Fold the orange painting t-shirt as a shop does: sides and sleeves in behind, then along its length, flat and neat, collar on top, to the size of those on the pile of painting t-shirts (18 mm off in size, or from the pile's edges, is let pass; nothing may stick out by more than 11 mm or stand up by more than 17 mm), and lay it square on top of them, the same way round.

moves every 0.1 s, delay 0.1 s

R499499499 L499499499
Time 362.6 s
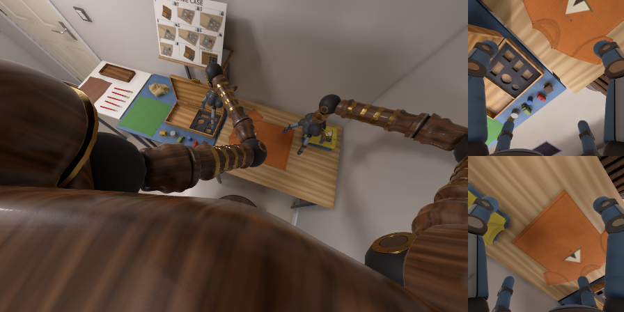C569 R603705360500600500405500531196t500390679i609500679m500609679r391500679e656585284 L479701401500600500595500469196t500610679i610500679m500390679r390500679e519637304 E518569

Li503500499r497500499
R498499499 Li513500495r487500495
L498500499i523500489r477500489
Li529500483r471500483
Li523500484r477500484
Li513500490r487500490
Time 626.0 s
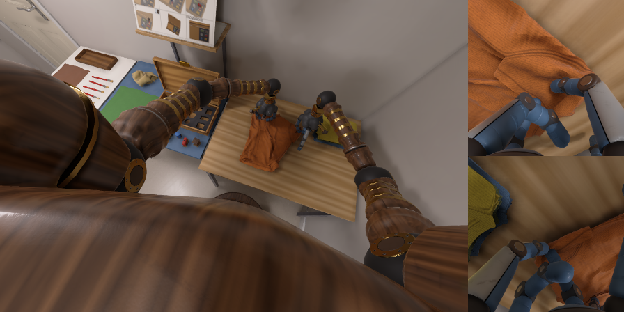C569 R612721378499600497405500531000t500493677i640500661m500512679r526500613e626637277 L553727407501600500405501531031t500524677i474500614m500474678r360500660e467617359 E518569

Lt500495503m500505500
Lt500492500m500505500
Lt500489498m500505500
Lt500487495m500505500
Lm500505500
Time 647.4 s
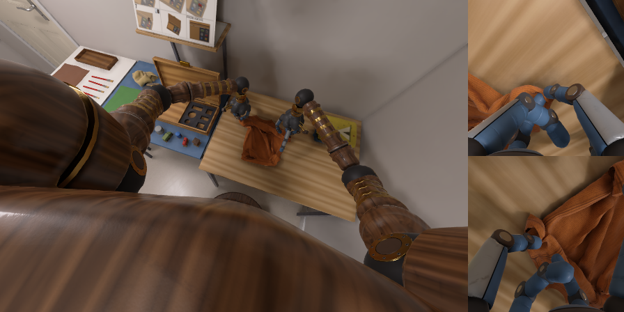C569 R583716373497600492405500531031t500476676i640500661m500527679r526500613e618642280 L511725406500600500405500532001t500508677i474500614m500487680r360500660e426621355 E518569

R506495501
R511493502501500500500
R514491504
R515490504
R515490504
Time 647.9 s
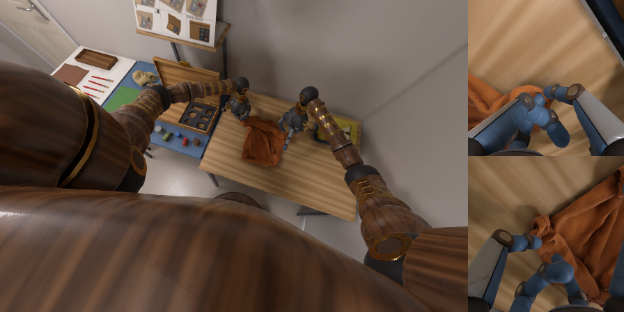C569 R588713375497600492405500531031t500476676i640500661m500527679r526500613e620641280 L511725406500600500405500532001t500508677i474500614m500487680r360500660e426621355 E518569

R514491504501500499500
R512492503
R508494502
hold
hold
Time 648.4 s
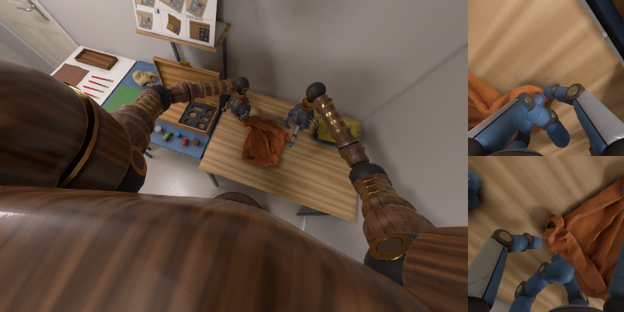C569 R594709377498600493405500531031t500476676i640500661m500527679r526500613e623638281 L511725406500600500405500532001t500508677i474500614m500487680r360500660e426621355 E518569

hold
Rt500504500m500495500
hold
hold
Rt500501501
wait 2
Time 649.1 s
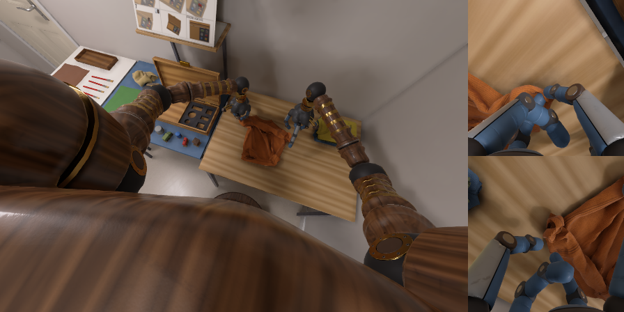C569 R594710377498600493405500531023t500480677i640500661m500522679r526500613e623638281 L511725406500600500405500532001t500508677i474500614m500487680r360500660e426621355 E518569

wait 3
R495502502500504500500
R490504505501508500500
R486506508501511500500
R485506509501513500500
R483507510501513499500
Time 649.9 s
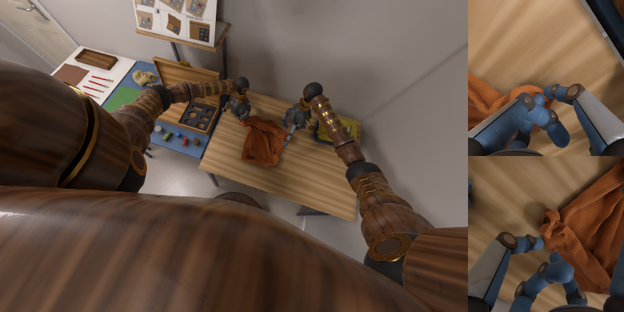C569 R590711380497600494409500541023t500480677i640500661m500522679r526500613e620639283 L511725406500600500405500532001t500508677i474500614m500487680r360500660e426621355 E518569

R484507510501513499500
R486507508501512500500
R489505506501509500500
R493507503501505500500
R497510501
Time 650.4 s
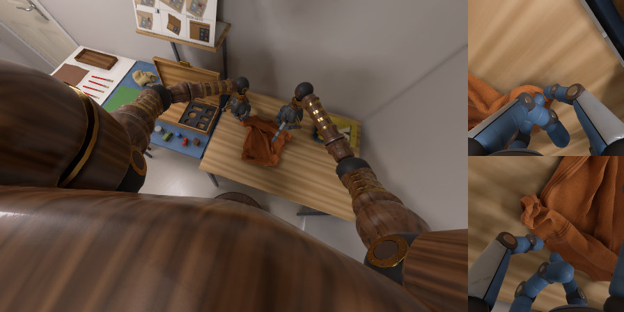C569 R582716385497600495420500560023t500480677i640500661m500522679r526500613e613640287 L511725406500600500405500532001t500508677i474500614m500487680r360500660e426621355 E518569

R498513500
R497514501
R497514501e496497507
R498511500
R500505499
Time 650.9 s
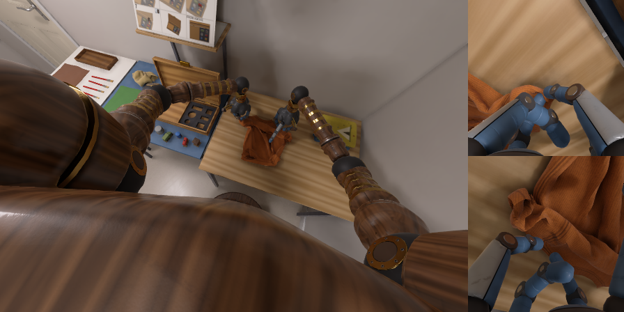C569 R580723386497600496421500562023t500480677i640500661m500522679r526500613e610641289 L511725406500600500405500532001t500508677i474500614m500487680r360500660e426621355 E518569

hold
R500499499
hold
hold
R499502497
R498506495
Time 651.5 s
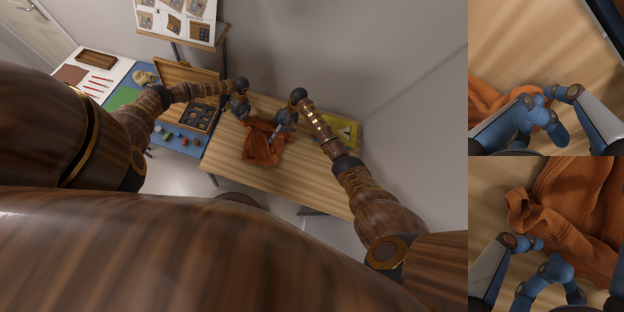C569 R580725386497600496421500562023t500480677i640500661m500522679r526500613e610641289 L511725406500600500405500532001t500508677i474500614m500487680r360500660e426621355 E518569

R498505496
R499503498
R500502499
R500502499
R500502498
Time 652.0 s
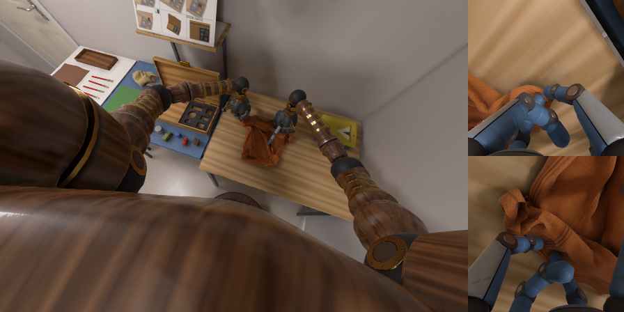C569 R580727386497600496421500562022t500480677i640500661m500522679r526500613e609642288 L511725406500600500405500532001t500508677i474500614m500487680r360500660e426621355 E518569

R500502498
R500503498
hold
R501502498
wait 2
Rt500505503m500495500
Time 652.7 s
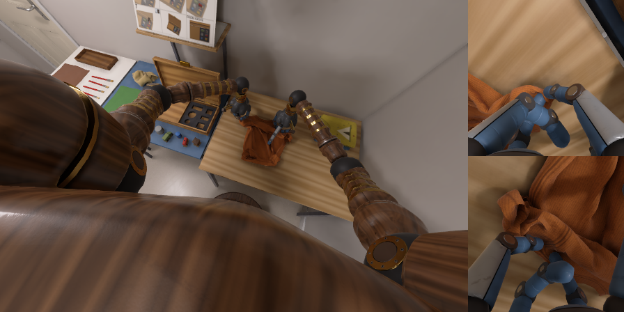C569 R580728386496600496421499562021t500481677i640500661m500521678r526500613e609642288 L511725407500600500405500532001t500508677i474500614m500487680r360500660e426621355 E518569

hold
Rt500507501m500495500
Rt500511497m500495500
Rt500509496m500495499
Rm500495500
